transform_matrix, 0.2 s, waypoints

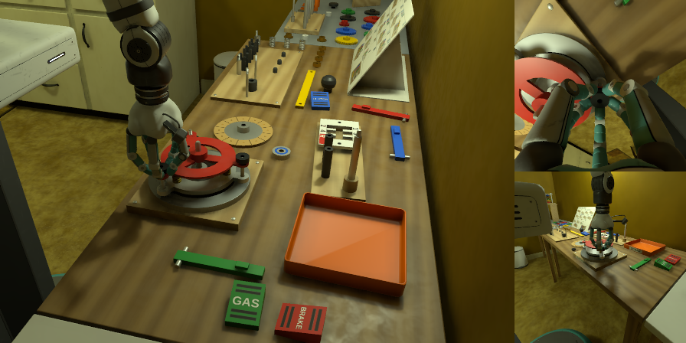R 412 62 104, 0 0 -100, -100 3 0, 24, tips 0 -20 146, 19 -7 146, 11 16 146, -12 16 146, -19 -6 146. Camera 787 -616 613, -21 80 -56, 96 27 2
matrix: -0.035 -0.999 0.000 0.412 -0.999 0.035 0.002 0.062 -0.002 0.000 -1.000 0.104; gripper: 0.024; thumb: 0.000 -0.020 0.146; index: 0.019 -0.007 0.146; middle: 0.011 0.016 0.146; ring: -0.012 0.016 0.146; little: -0.019 -0.006 0.146

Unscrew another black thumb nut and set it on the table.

matrix: -0.034 -0.999 -0.001 0.412 -0.999 0.034 0.002 0.061 -0.002 0.001 -1.000 0.105; gripper: 0.009; thumb: 0.000 -0.018 0.145; index: 0.017 -0.006 0.145; middle: 0.010 0.014 0.145; ring: -0.010 0.013 0.145; little: -0.016 -0.005 0.145
